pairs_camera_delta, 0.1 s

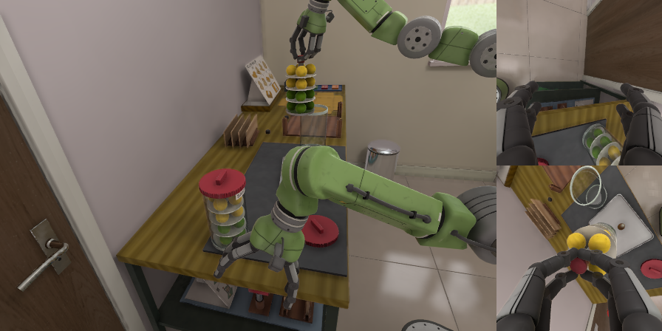R 184 -376 955, -17 67 72, 60 65 -46, 0, tips 19 -8 146, 18 4 143, -18 8 144, -18 -10 144. L 14 222 537, -34 85 41, -92 -39 4, 125, tips 19 71 147, 18 -71 147, -18 -70 147, -18 70 147. Base. Camera 632, -8 -86 -50

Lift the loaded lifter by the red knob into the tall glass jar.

R: position x=+7 y=-20 z=+4 rotation rx=+0.1 ry=+0.9 rz=+0.5 thumb thumb_x=+0 thumb_y=+5 thumb_z=-2 index index_x=+0 index_y=-15 index_z=-9 middle middle_x=+0 middle_y=-13 middle_z=-6 ring ring_x=+0 ring_y=+15 ring_z=-8 | L: position x=+0 y=+0 z=+0 rotation rx=+0.1 ry=+0.0 rz=+0.0 grip=-1 thumb thumb_x=+0 thumb_y=-1 thumb_z=+0 index index_x=+0 index_y=+0 index_z=+0 middle middle_x=+0 middle_y=+0 middle_z=+0 ring ring_x=+0 ring_y=+0 ring_z=+0 | base forward=+0 left=+0 turn_left=+0.0
